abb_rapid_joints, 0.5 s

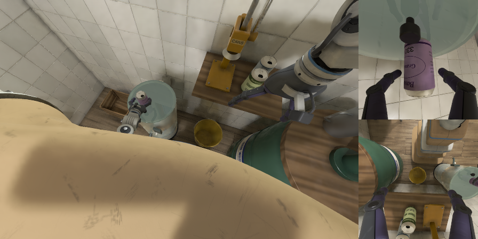R joints 117 20 -88 126 -84 27 108, 281 -143 440, 0 0 -100, 0 100 0, 126, tips 0 -74 146, 0 74 147. L joints -19 9 -11 84 26 -8 -72, 367 376 77, 82 29 -50, -33 94 0, 80, tips 0 52 146, 0 -45 147. Torso joints 556. Camera 69 19 748, 34 12 -93, 33 -94 0
T_ROB_R: MoveAbsJ [117.4,19.6,-88.2,125.6,-83.6,26.7,107.8], vmax, fine, tool0;
T_ROB_R: g_MoveTo 126.1;
T_ROB_R: Set_thumb [0.0,-74.4,146.1];
T_ROB_R: Set_index [0.0,73.7,146.7];
T_ROB_L: MoveAbsJ [-19.5,8.9,-11.3,84.2,26.0,-8.0,-72.2], vmax, fine, tool0;
T_ROB_L: g_MoveTo 80.0;
T_ROB_L: Set_thumb [0.0,51.9,146.5];
T_ROB_L: Set_index [0.0,-44.7,146.9];
Set_torso [555.7];

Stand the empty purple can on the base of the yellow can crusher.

T_ROB_L: MoveAbsJ [-18.3,9.0,-11.1,83.0,25.6,-7.8,-71.8], vmax, fine, tool0;
T_ROB_L: g_MoveTo 59.3;
T_ROB_L: Set_thumb [0.0,41.3,146.5];
T_ROB_L: Set_index [0.0,-36.1,146.9];
